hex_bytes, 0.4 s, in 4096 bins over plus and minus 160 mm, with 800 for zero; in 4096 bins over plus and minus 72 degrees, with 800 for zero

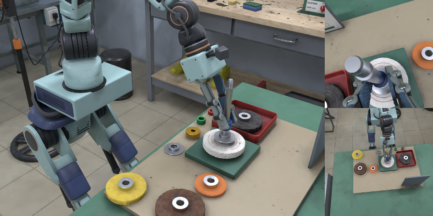R 160 501 761, 40 86 -31, -63 0 -78, 27. Base. Camera 630, 0 53 85, 100 0 0

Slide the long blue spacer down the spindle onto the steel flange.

79D8038A8800800800FF2800800800
